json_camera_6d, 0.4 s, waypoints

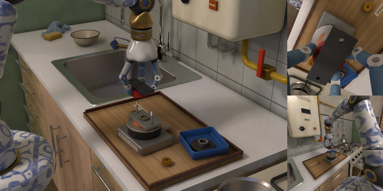R -3 -26 1128, 1 90 45, 85 -24 47, 44, tips 0 -43 147, 20 12 146, -20 13 146. Base. Camera 660, -2 -90 -44
{"arm": {"position": [-0.003, -0.026, 1.128], "rotation": [-0.527, -0.372, 0.764, 0.850, -0.245, 0.467], "gripper": 0.044, "thumb": [0.000, -0.043, 0.147], "index": [0.020, 0.012, 0.146], "middle": [-0.020, 0.013, 0.146]}, "base": [0.000, 0.000, 0.000]}

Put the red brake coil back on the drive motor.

{"arm": {"position": [0.009, 0.019, 1.135], "rotation": [-0.526, -0.367, 0.767, 0.850, -0.244, 0.466], "gripper": 0.029, "thumb": [0.000, -0.019, 0.140], "index": [-0.005, -0.003, 0.131], "middle": [0.003, -0.005, 0.131]}, "base": [0.000, 0.000, 0.000]}
